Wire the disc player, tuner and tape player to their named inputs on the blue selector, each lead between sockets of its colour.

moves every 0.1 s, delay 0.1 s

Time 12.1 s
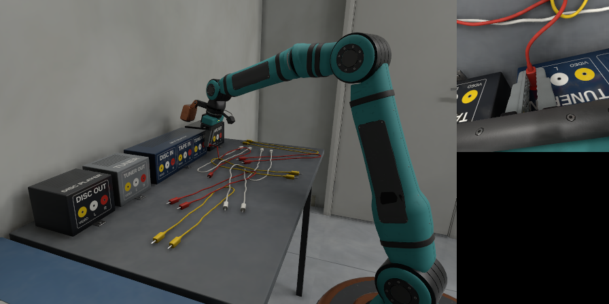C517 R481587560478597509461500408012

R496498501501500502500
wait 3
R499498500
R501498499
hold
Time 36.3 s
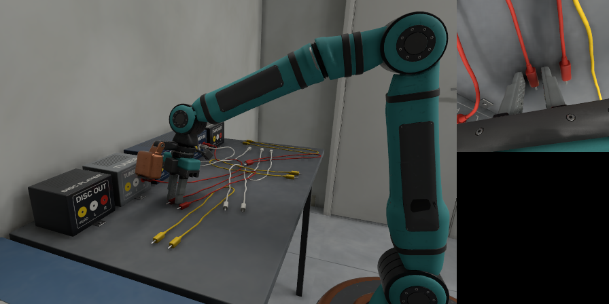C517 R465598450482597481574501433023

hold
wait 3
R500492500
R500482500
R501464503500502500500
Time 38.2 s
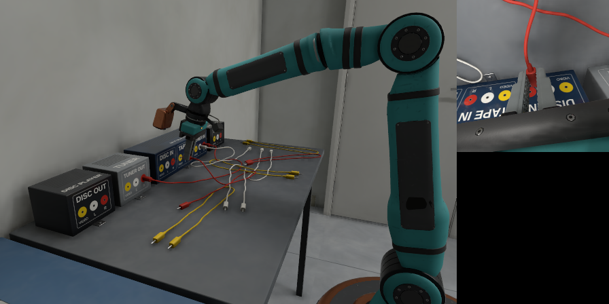C517 R469581498476597508467499406012

R488515508
R493508503
hold
hold
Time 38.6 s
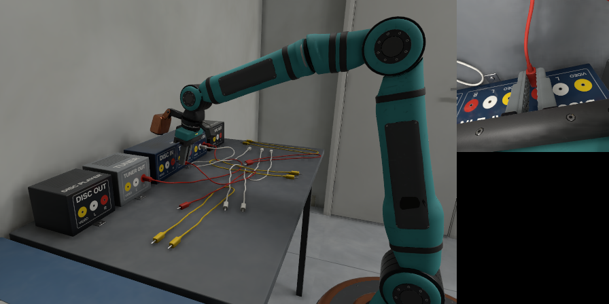C517 R464587502477597509462500407012

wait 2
R499499500
R496499501
R494499501
R494499501
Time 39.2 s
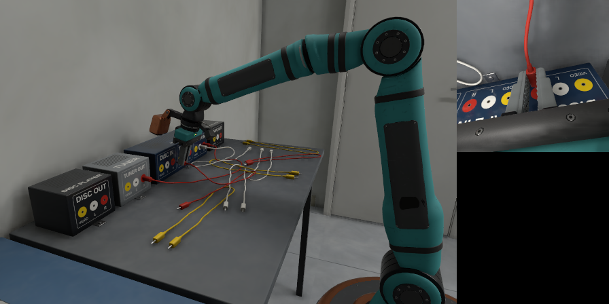C517 R464587502476597509462500407012

R494499502
R494499502
R494499502
R494499502
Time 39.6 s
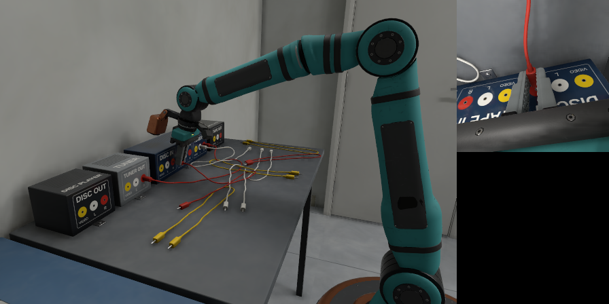C517 R461588503476597509462500407012

R494499502
R493499502
R493499502
R492499503
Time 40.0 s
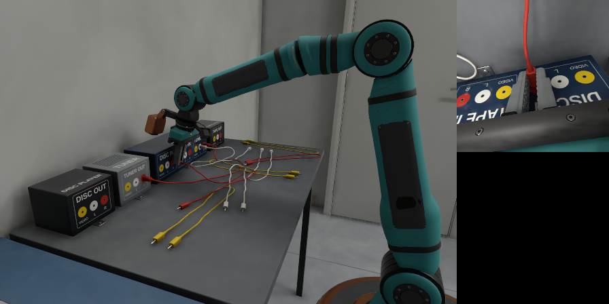C517 R459587504477597509462500407012

R494499502501500501500
hold
hold
hold
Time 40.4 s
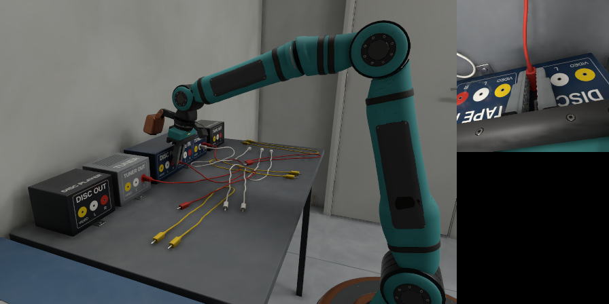C517 R459587504478597509462500407012

R499499500
R501499499
R502499499
hold
hold
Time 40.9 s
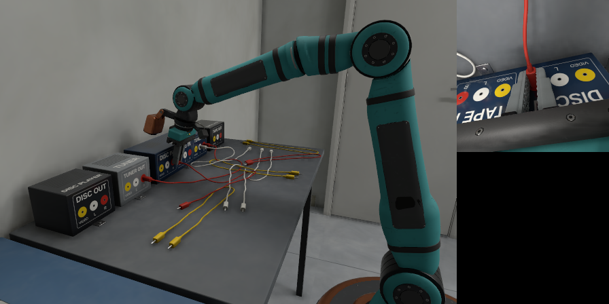C517 R459588504477597510462500407012

hold
hold
R501499499500500500516
hold
hold
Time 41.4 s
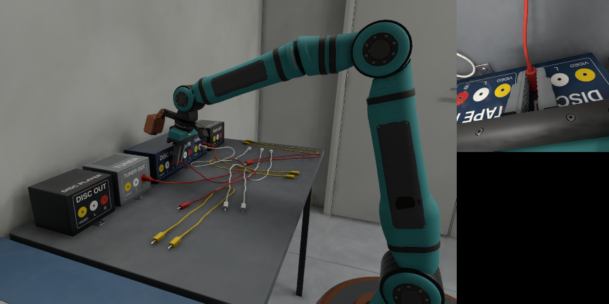C517 R459588504476597510462500407024

R501498499
R502494498
R505487497
R508480498500501500500
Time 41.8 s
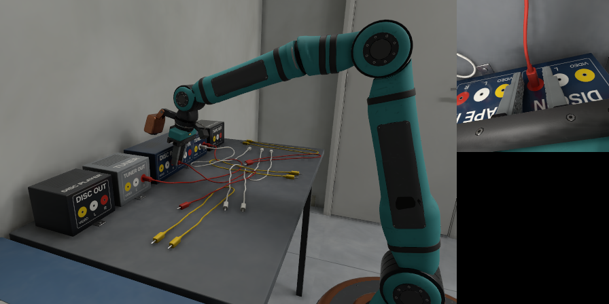C517 R459587504476597510462500407028

R512476500500503500500
R519479510500508500500
R528486525500516500500
R538494541500525500500
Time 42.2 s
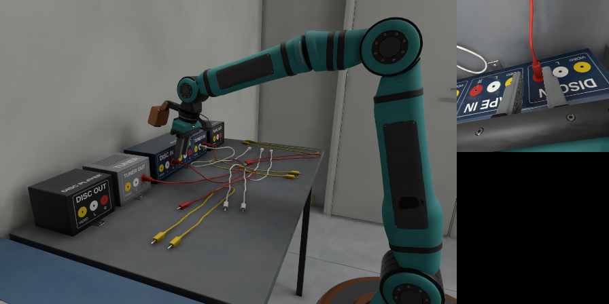C517 R463580505477597511457500410028

R546498554500532500500
R552498561501537500500
R556498565501539500500
R557498567501540500500
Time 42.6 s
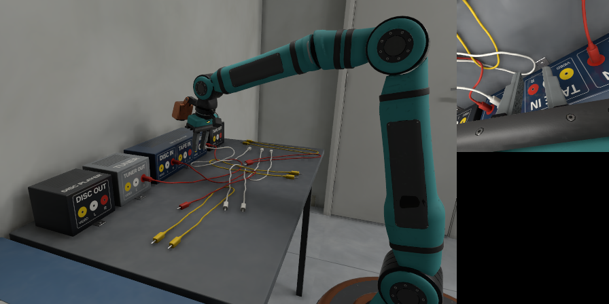C517 R478580523482597518428500431028

R557499567501540500500
R557499567501540500500
R557499567501540499500
R557498567501540499500
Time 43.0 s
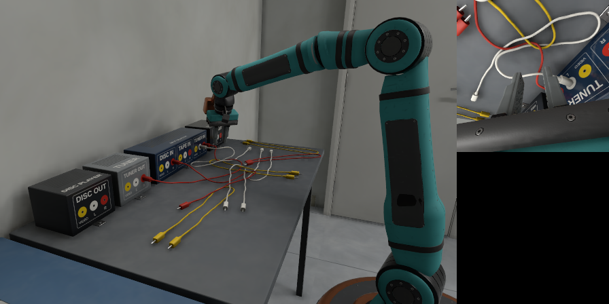C517 R497580545492597524404499471028

R557498567501540499500
R556499565501538499500
R552499561501536500500
R544502551501530499500
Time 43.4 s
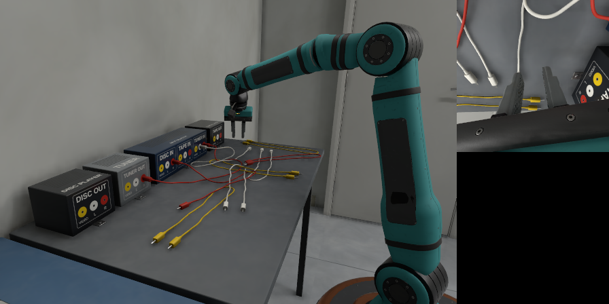C517 R516580568504597525401500516028

R532508537501523499500
R520513522501514499500
R510515510
R504511503
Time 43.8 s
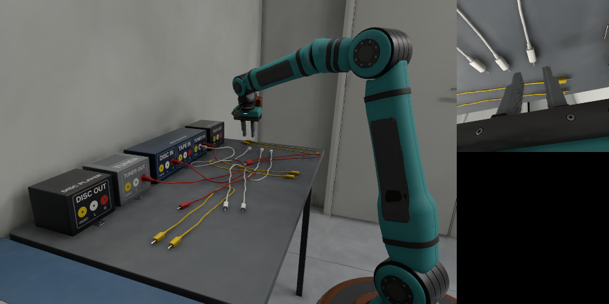C517 R526583580510597524408500540028

R501506500
hold
hold
hold
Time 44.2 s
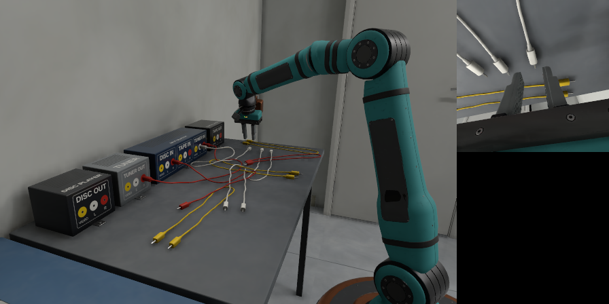C517 R527585580511596524409500541028

R501498499
hold
R501500499
R500504499
R500512499
R499520499
R500526499
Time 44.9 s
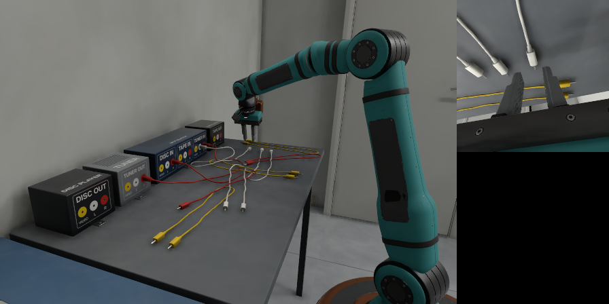C517 R527587580511596524409500541028

R500527499
R500521499
R501513499
R501505499
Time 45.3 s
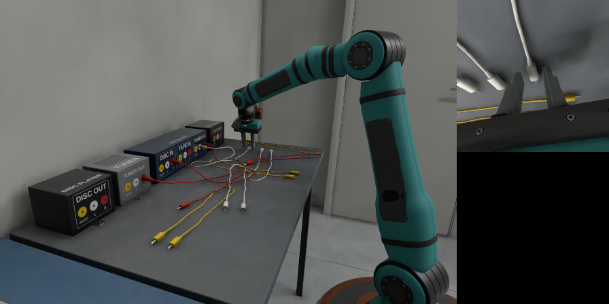C517 R526596580511596524409500541028

hold
hold
R500498499500500500472
hold
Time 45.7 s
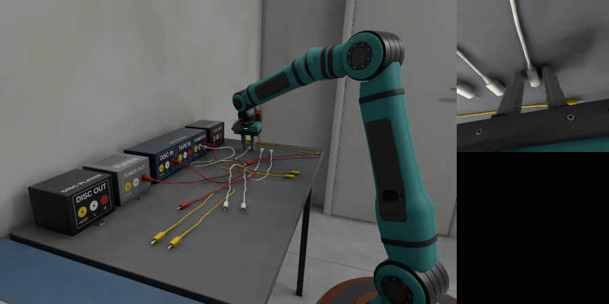C517 R527598580511596524409500541028

hold
hold
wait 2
R501492499
R501483499
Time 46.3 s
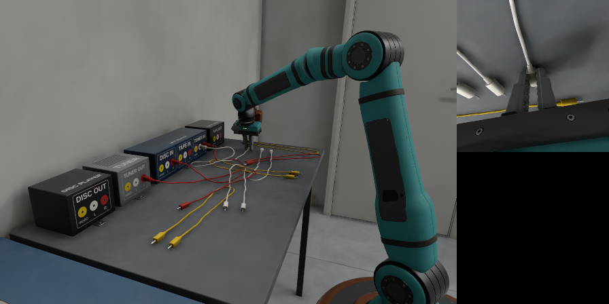C517 R526598580511596524409500541012

R499465496500499500500
R496452491500497500500
R488454478500492500500
R480465463500487500500
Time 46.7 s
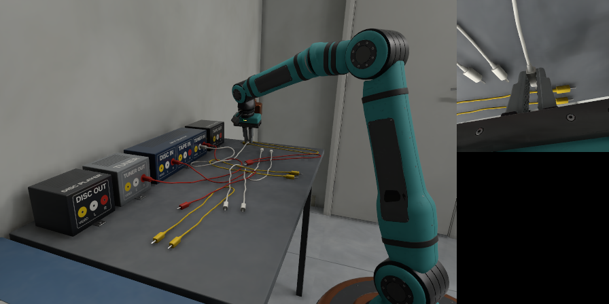C517 R526587579511596524408500539012

R470481446500481500500
R463491435500477500500
R459496429500475501500
R458498426499474501500
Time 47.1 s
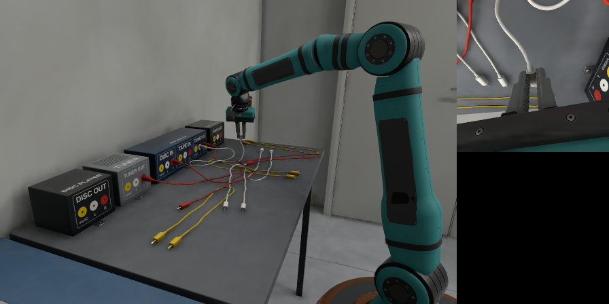C517 R515580562506596527402501518012

R458499426499474501500
R457499425499474500500
R457500425499473500500
R457499425499473501500
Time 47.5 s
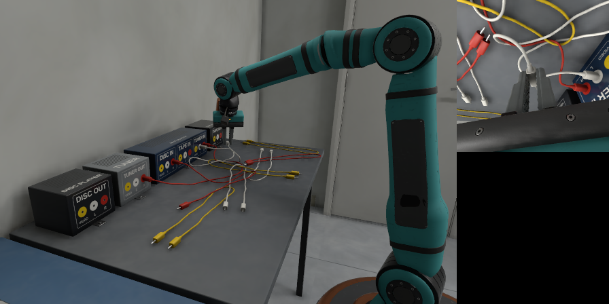C517 R501580537498596527401501488012

R457499425499473501500
R457499425499474501500
R457499425499474501500
R457499425499473501500
